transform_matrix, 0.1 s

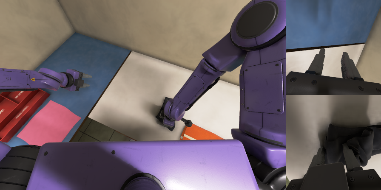R 270 -138 799, 2 -1 -100, 94 -33 2, 47. L 473 303 920, 52 -25 -82, 74 -35 58, 42. Base. Camera 111 0 1462, 44 -1 -90, -2 -100 0
right matrix: 0.330 0.944 0.018 0.270 0.944 -0.330 -0.007 -0.138 -0.001 0.019 -1.000 0.799; gripper: 0.047
left matrix: 0.425 0.741 0.520 0.473 0.905 -0.345 -0.248 0.303 -0.004 0.576 -0.818 0.920; gripper: 0.042
base: 0.000 0.000 0.000

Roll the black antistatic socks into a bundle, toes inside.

right matrix: 0.332 0.943 -0.001 0.269 0.943 -0.332 0.002 -0.138 0.002 -0.002 -1.000 0.795; gripper: 0.056
left matrix: 0.425 0.742 0.519 0.474 0.905 -0.346 -0.247 0.302 -0.004 0.575 -0.818 0.919
